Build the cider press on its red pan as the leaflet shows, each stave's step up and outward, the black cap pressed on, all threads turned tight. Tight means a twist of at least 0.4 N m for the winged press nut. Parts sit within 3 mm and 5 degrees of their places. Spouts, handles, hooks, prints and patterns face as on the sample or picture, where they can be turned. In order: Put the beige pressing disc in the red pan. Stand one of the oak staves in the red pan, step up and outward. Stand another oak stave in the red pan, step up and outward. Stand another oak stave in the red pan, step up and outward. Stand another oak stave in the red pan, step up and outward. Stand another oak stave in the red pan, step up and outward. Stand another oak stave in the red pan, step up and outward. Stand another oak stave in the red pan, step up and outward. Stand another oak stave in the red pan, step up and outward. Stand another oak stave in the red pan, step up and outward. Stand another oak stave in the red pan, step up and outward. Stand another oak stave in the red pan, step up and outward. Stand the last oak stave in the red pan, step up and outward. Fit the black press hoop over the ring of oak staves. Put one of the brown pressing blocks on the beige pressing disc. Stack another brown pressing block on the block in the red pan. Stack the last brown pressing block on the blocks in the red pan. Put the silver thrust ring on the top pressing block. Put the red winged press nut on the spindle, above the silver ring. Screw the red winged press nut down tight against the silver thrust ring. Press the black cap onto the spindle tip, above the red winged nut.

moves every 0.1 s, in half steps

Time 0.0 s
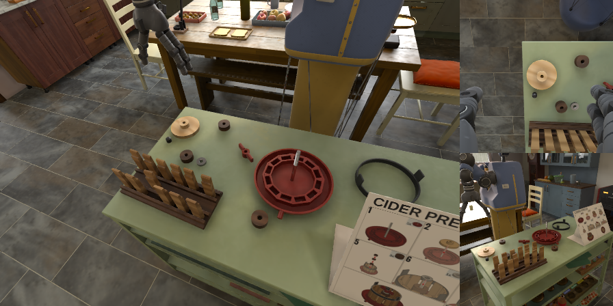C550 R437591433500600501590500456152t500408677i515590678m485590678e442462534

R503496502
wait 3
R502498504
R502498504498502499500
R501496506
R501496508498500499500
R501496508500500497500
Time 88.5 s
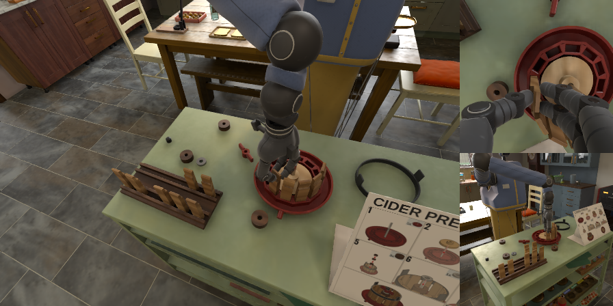C550 R523631339504600503581495558007t500485677i515514678m485514678e464506423

hold
hold
Ri500501500
Rt500499500m500501500
Ri500501500
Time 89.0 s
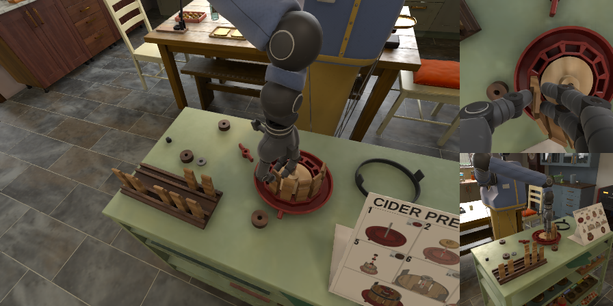C550 R523631339504600503581495558011t500482677i515516678m485516678e464506423

hold
hold
hold
R503480500t500492500i500508500m500508500
R499462502t500488500i500512500m500512500
R482450504502496501500i500510500e500470514
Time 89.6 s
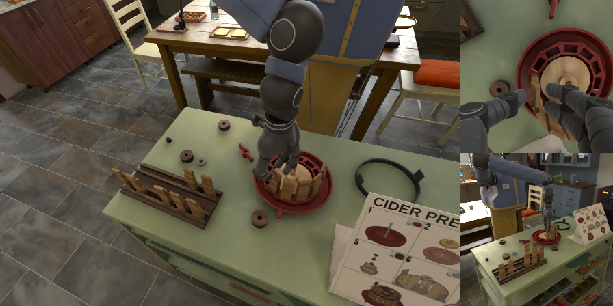C550 R523626339504600503581495558029t500473677i515525678m485525678e464504424

R461450507502492501500e491468523
R433458509500486500500e477476533
R405472513500482500500e467482540
R394484515500480500500e467488540
R394488515500478500500e469492537
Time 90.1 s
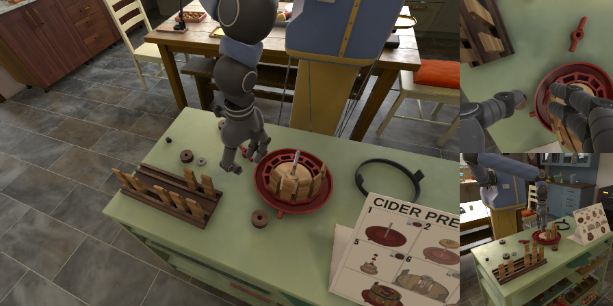C550 R500618342504600504571495570036t500470677i515528678m485529678e457496434

R395490514502476501500e473494535
R395494514500478503500e476496530
R392498514500478503500e476498530
R394500515499478502500e477502525
R405508513499478502500e482506519
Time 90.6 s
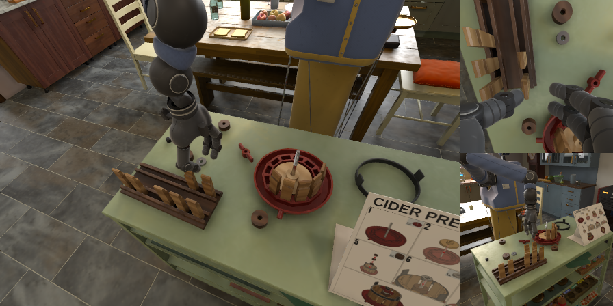C550 R470618346503600505555495584036t500470677i515528678m485529678e450494444

R416516512500480503500e486514510
R445520508500484503500e483530503
R475518504499488502500e481538499
R490510503e488526499
Re499514494
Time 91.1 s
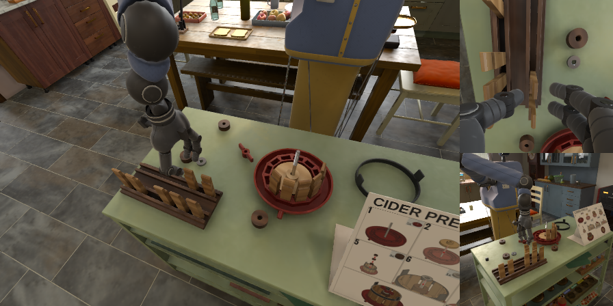C550 R459623347502600505545495589036t500470677i515528678m485529678e445499447

hold
hold
R504510501t500504500i500496500m500496500
R504522501t500505500i500495500m500495500
R502530501t500505500i500495500m500495500
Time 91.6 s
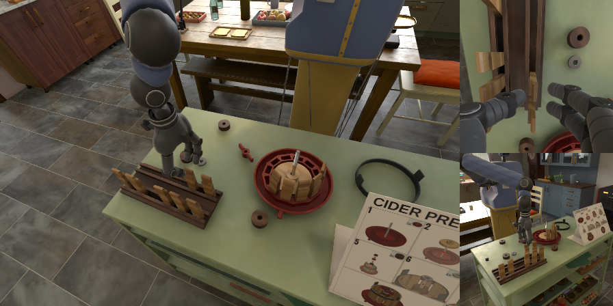C550 R459626347502600505545495589029t500474677i515525678m485525678e445501446

R502532501t500505500i500495500m500495500
R503528502t500505500i500495500m500495500
R503520502t500505500i500495500m500495500
R502508501t500505500i500495500m500495500
Rt500505500i500495500m500495500
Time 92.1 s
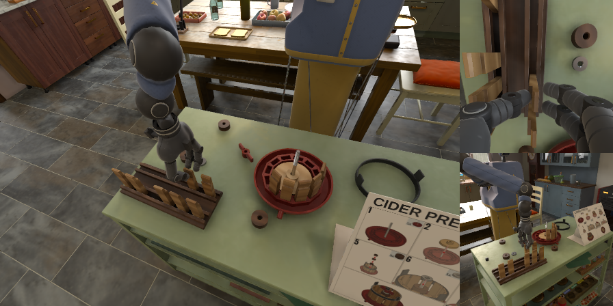C550 R459632347502600505545495589014t500481677i515518678m485518678e444505445

Rt500505500i500495500m500495500
R504496501t500505500i500495500m500495500
Rt500505500i500495500m500495500
Rt500501500i500494500m500495500
R502498501502500501500t500506497i500496498m500496498
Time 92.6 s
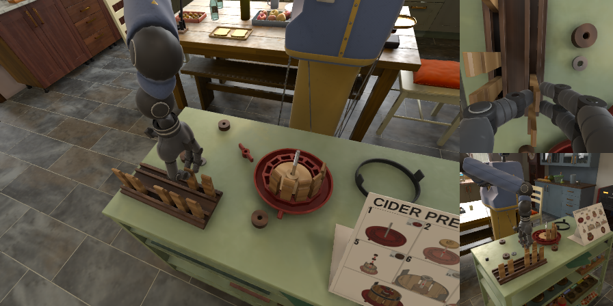C550 R459632347502600505545495589006t500485677i515512679m485513679e444505445

Rt500512494i500492496m500492496
Rt500518491i500489494m500489494
R503494502t500516493
R503478502t500516493i500488495m500488495
R503456502
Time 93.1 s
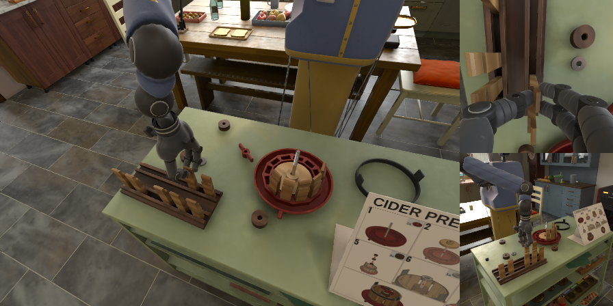C550 R459630347501600505545495589003t500487676i515512678m485512677e445504445

R504428501500506500500
R504406501500514500500
R509392501500526500500e511454515
R519392501500534500500
R543408501500536500500
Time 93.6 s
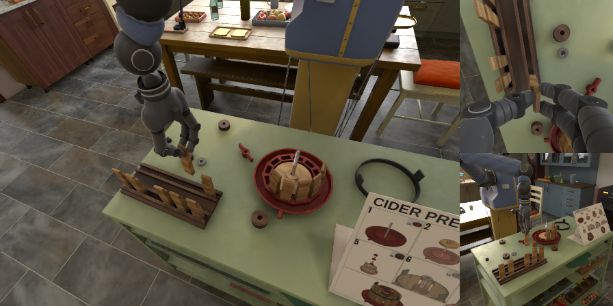C550 R462604347502600504563496578003t500487676i515512678m485512677e446493450

R570432501503536500500e529456494
R594466503503538500500e532466483
R609490501500538500500e519494479
R610514504501538498500e508518474
R607524505501536498500
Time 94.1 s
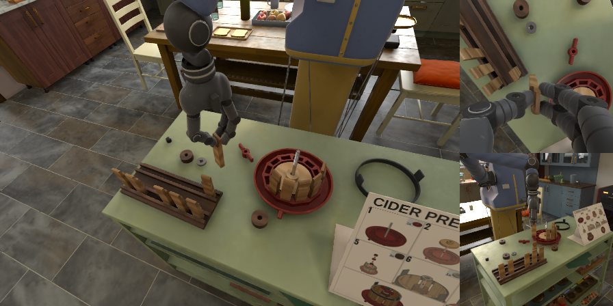C550 R488600348503600504586495551003t500487676i515512678m485512677e452487447

R608534503501536498500
R606538502501538498500
R601544503500538497500
R595552504498536499500e511542461
R580560505500534500500e512542462
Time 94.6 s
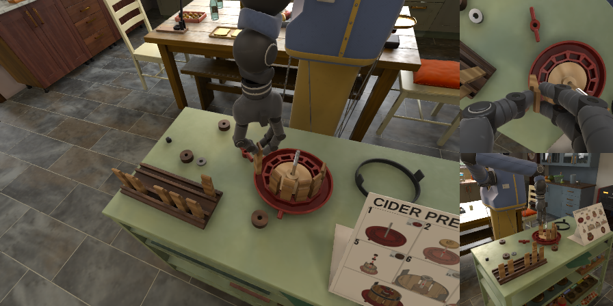C550 R514613348504600502598496519003t500487676i515512678m485512677e455496437

R562562502501530498500e507550466
R533550501500518497500e498546479
R512536501498508499500e494530491
R503516502
hold
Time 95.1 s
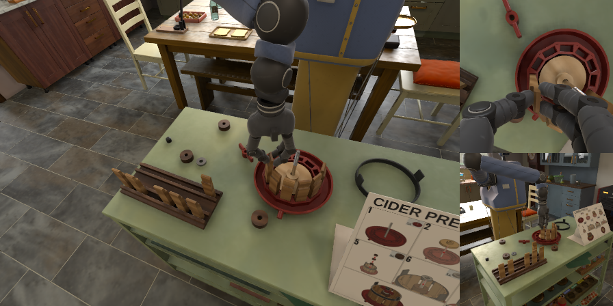C550 R520624348505600501600495507003t500487676i515512678m485512677e456504432

hold
hold
R502498501
R502502501500498497500
R500504503
R500504503
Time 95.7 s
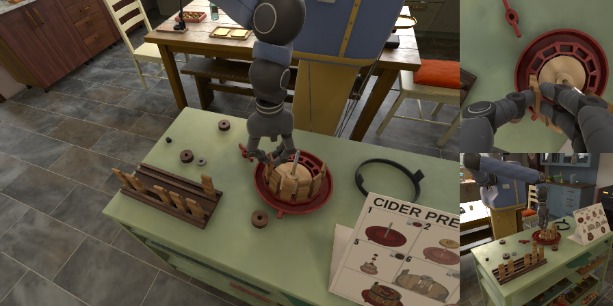C550 R520624348506600501599494508003t500487676i515512678m485512677e455505433

R502506501
R504508501
R504508501
R503506502
R502506501
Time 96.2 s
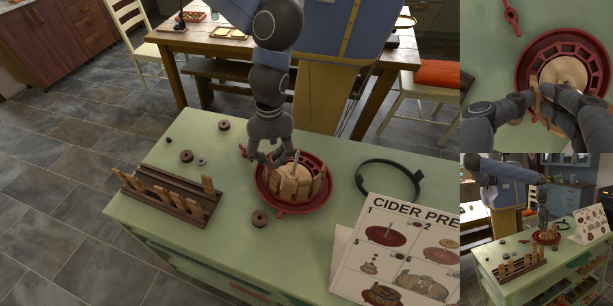C550 R520627348506600501599494508003t500487676i515512678m485512677e454507432

R502508501
R502508501
R504506501
R504506501
R502506501
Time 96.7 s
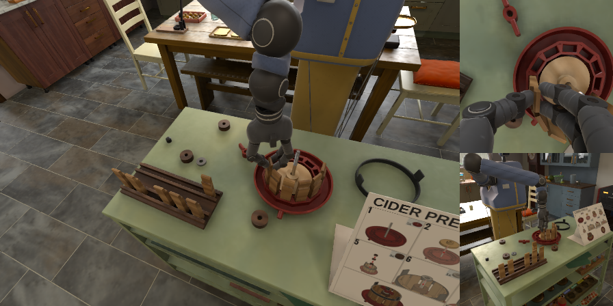C550 R520630348506600501599494508003t500487676i515512678m485512677e454508431

R502506501
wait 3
Rt500512495i500490496m500491497
Rt500504499i500497499m500497499
Rt500499500i500501500m500501500
Rt500498500i500502500m500502500
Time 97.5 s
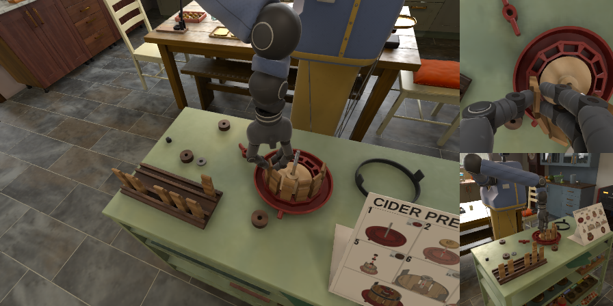C550 R520631348506600501599494508006t500485676i515514678m485514678e454509431

Rt500497500i500503500m500502500
hold
Ri500501500m500501500
Ri500501500m500501500
Rt500499500i500501500m500501500
Rm500501500
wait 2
R502482501t500492500i500508500m500508500
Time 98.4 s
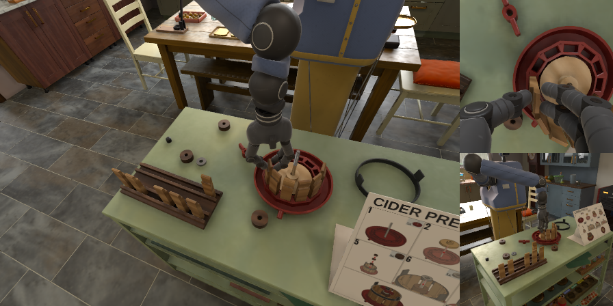C550 R520631348506600501599494508012t500482677i515517678m485516678e454509431

R500466500500498500500t500488500i500512500m500512500
R491452499500496500500
R478448497500492500500e500470514
R453458494500480500500e497470518
R432470489499466502500
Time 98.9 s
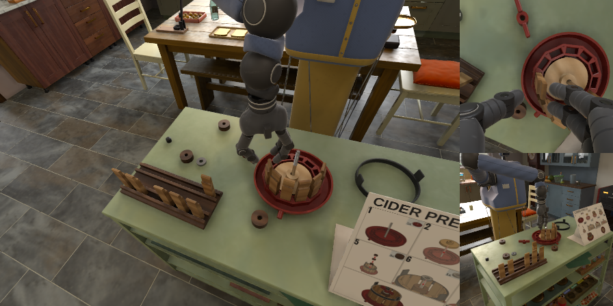C550 R514620347506600502598494516035t500470677i515528678m485528678e454502435

R423482487500454503500
R422486486500446503500
R423492485499442502500
R422494486499440502500e507480505
R422496489499440502500
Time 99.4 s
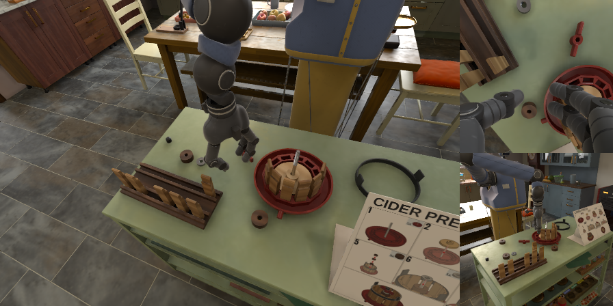C550 R492618344505600504579494562036t500470677i515528678m485528678e453496439

R423500487498442503500
R428510488498448503500
R436516489500454503500
R460520494500468503500
R482518497499482502500e495520494
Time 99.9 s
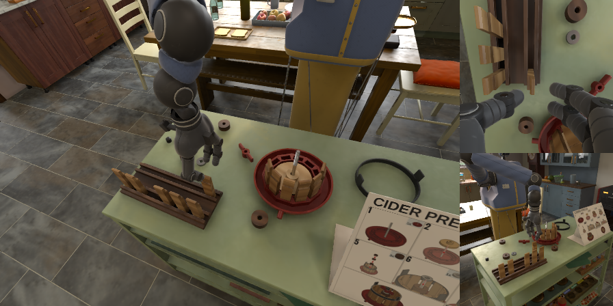C550 R474621340502600506544494590036t500470677i515528678m485528678e455495438

R497508500499492502500e492520497
R500500503
R503498502499500502500
hold
R503498500t500504500i500495500m500496500
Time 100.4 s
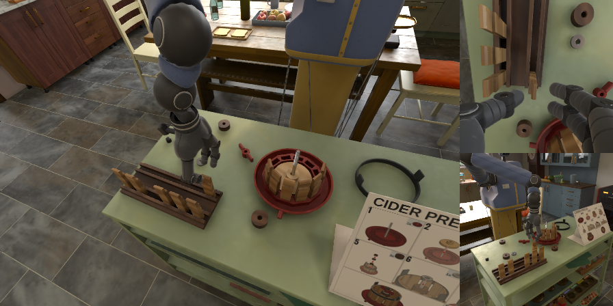C550 R473623341501600505541495591036t500470677i515528678m485528678e454497438

R503508500500502500500t500505500m500495500
R503520500500504500500t500505500i500495500
R502530501t500505500i500495500m500495500
R502532501500502500500t500505500i500495500m500495500
R503528502t500505500i500495500m500495500
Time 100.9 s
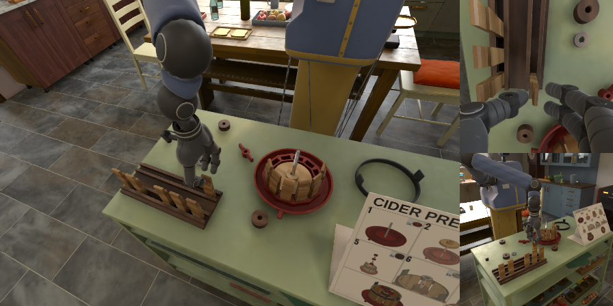C550 R473629340502600506543494590021t500478676i515521678m485522678e453501437

R503520502t500505500i500495500m500495500e492530494
R503510502t500505500i500495500m500495500e492524497
Rt500505500i500495500m500495500e497514498
Rt500505500i500495500m500495500
Rt500505500i500495500m500495500
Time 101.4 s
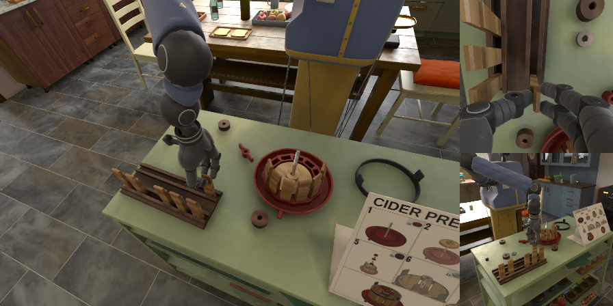C550 R473632340502600505543495590007t500485677i515514678m485515678e451504437

Rt500499500i500498500m500498500
Rt500506497i500495498m500496498
Rt500512494i500491496m500492496
Rt500517492i500488494m500488495
R503494500
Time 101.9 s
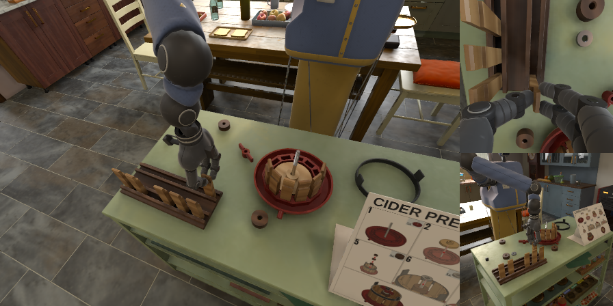C550 R473632340502600505543495590004t500486676i515512678m485513678e451504437

R503480500i500488495
R506460502
R519436501499504502500
R537420499500510500500
R558418497500520500500
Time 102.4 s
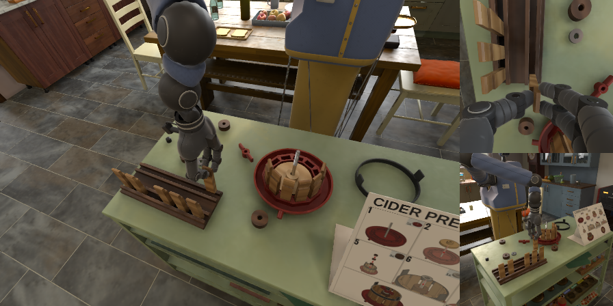C550 R477620340502600505546495589003t500487676i515512678m485512678e453498438

R573422493500532500500
R582428495501542498500e525476486
R583430500501546498500e532460489
R584428510501548498500e531452498
R581428523501550498500e523458506
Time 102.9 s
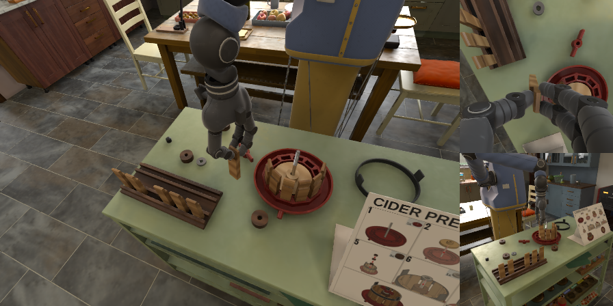C550 R497601340503600504576495565003t500487676i515512678m485512678e459487438

R577428537501550498500e519448518
R571430545501550498500e512452525
R567436555501550498500e499466529
R560456557501550498500e500466532
R550490550501550498500e494484523
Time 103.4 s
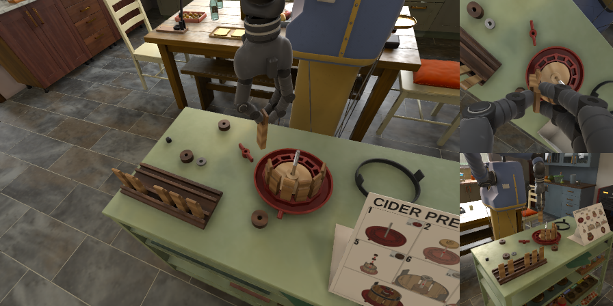C550 R516584352504600501597496523003t500487676i515512678m485512678e462474446

R541526539501550498500e480520503
R526568526501550498500e470554486
R514594515501550498500e469568478
R507606507501550498500e470576474
R505602503501544498500e474574474
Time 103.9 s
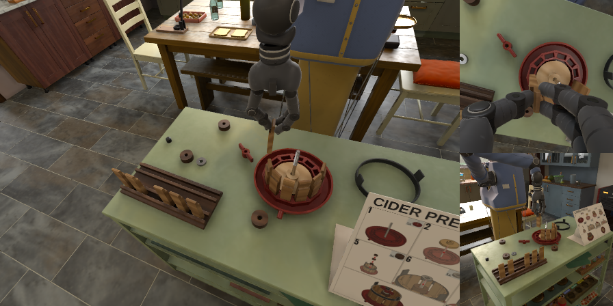C550 R522603358505600500597496477003t500487676i515512678m485512678e456486443

R503592502500534500500e480568476
R503582502498524499500e478572479
R504558501498514499500e479562485
R502536501
R502514501
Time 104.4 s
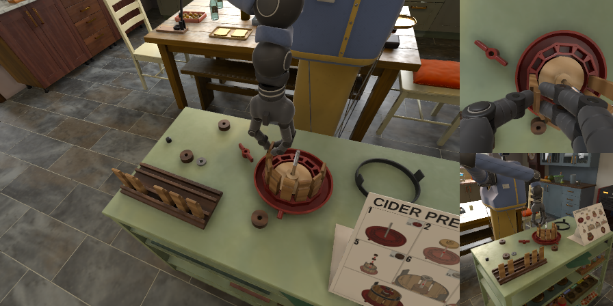C550 R522623358505600499591495458003t500487676i515512678m485512678e452501438

hold
R504496501
hold
hold
R502500501498500499500
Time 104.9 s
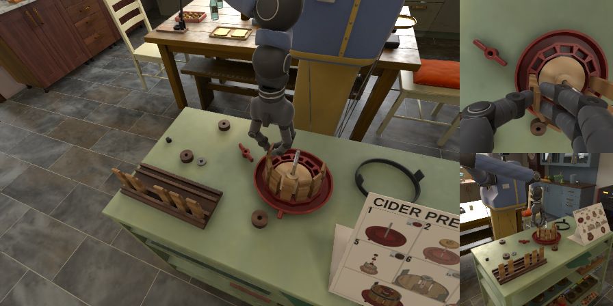C550 R522624358505600498591495458003t500487676i515512678m485512678e451501438

R502504501496500499500
R502506501
R502506501
R502508501
R503508502
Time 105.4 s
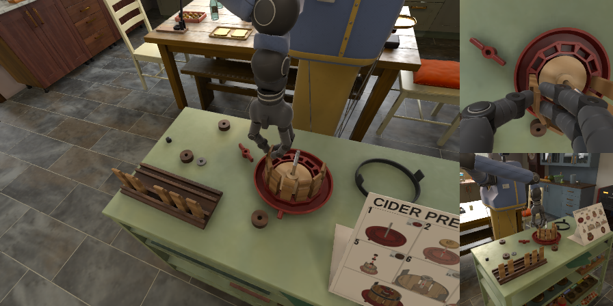C550 R522626358505600497591494458003t500487676i515512678m485512678e450503439

R503508502
R503506500
R503506500
R502508501
R502508501
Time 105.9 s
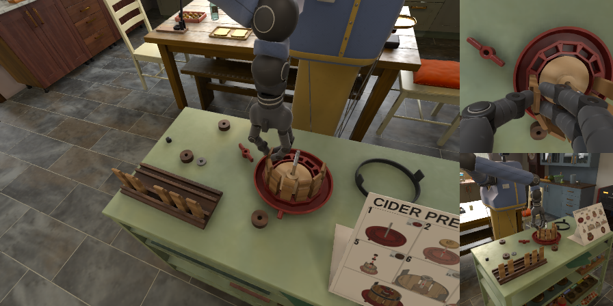C550 R522629358505600497591494458003t500487676i515512678m485512678e450505438

R502506501
R503506502
R503506502
hold
R503500500
hold
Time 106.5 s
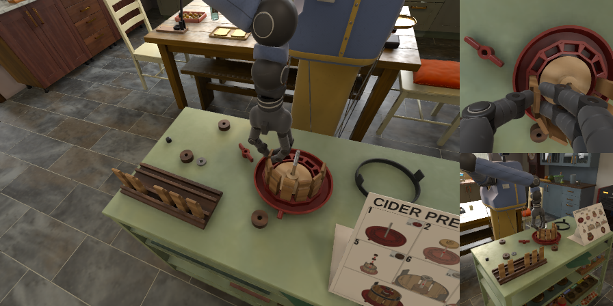C550 R522631358505600497591494458003t500487676i515512678m485512678e450506437

hold
Rt500511495i500491496m500491496
Rt500504499i500497499m500497499
Rt500499500i500501500m500501500
Rt500498500i500502500m500502500
R503498502t500498500i500502500m500502500
hold
Rt500499500i500501500m500501500
hold
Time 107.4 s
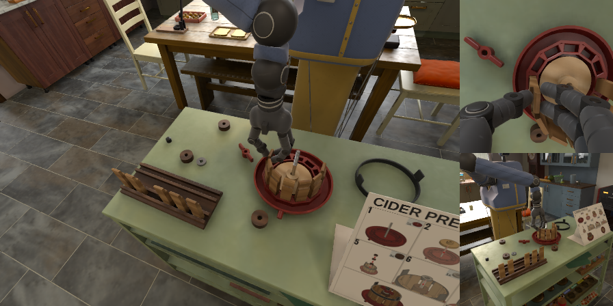C550 R522631358505600497591494458009t500484676i515515678m485515678e450506437

Rt500499500i500502500m500501500
Rt500499500m500501500
Rt500499500m500501500
R503494500t500495500i500504500m500505500
R503480500t500487500i500512500m500512500
R500464500e500480510
R484454501500494500500m500508500e496474519
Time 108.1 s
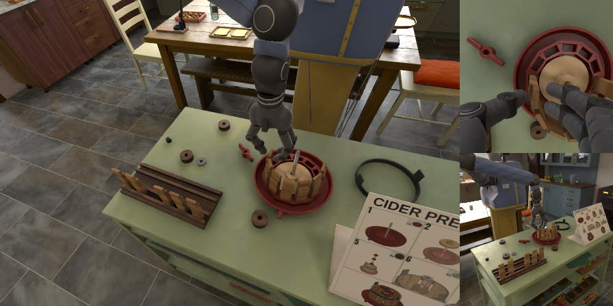C550 R521627358506600497591494458030t500473676i515525678m485525678e450504439

R466450500500488500500e490474527
R436460497500476500500e482478536
R411472494500466500500
R397484493502462501500
R396488495502462501500
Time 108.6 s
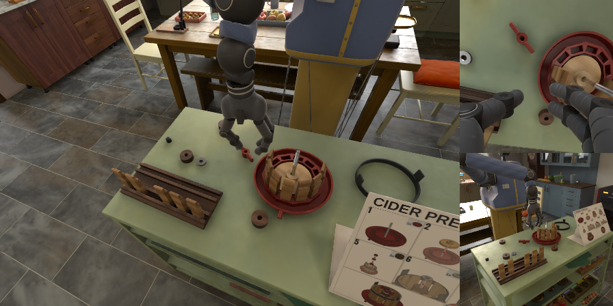C550 R502618357507600499598493481036t500470676i515529678m485528678e445498449

R397492493500462503500e485492528
R397494493499462502500e491488523
R397494493499462502500
R396494495500462503500
R394494494500462503500
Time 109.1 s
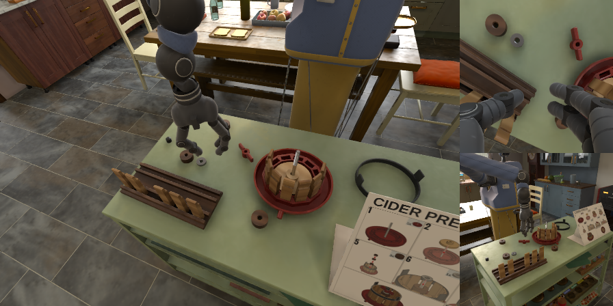C550 R473617355507600502598493517036t500470676i515529678m485528678e442495455

R397494493498462503500e492508504
R397494493498462503500e489520502
R396494495500462503500
R396496495500462503500
R397494493499462504500
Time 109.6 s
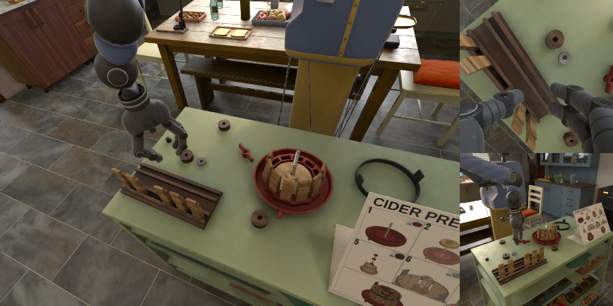C550 R444617353506600504586493551036t500470676i515529678m485528678e440497456

R394494494499462504500e508512479
R396496495500460503500e505526476
R396500495500460503500
R399506494500462503500
R408508491498462503500e512536459
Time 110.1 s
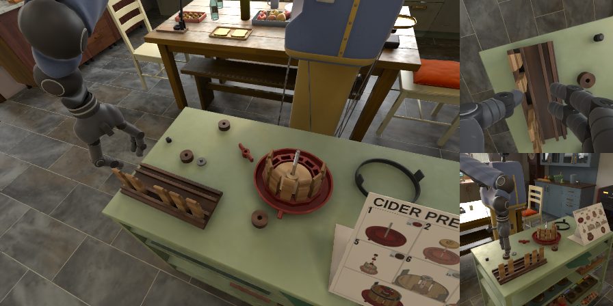C550 R414617351505600506562493578036t500470676i515529678m485528678e443501450

R423514495498464503500e507542466
R450520499499470504500e508538469
R478518499500480503500e503536478
R494512501500490503500
hold
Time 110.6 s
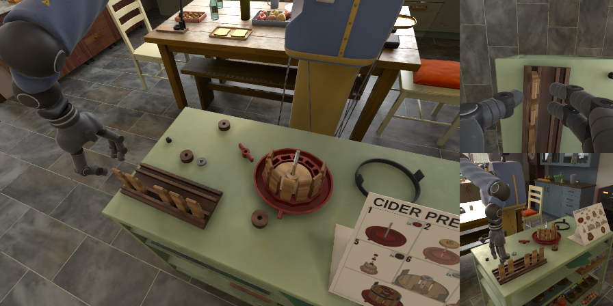C550 R401622350502600506542493590036t500470676i515529678m485528678e443507445

hold
hold
R506508502t500503500i500496500m500496500
R506520502t500504500i500495500m500495500
R504530501i500495500
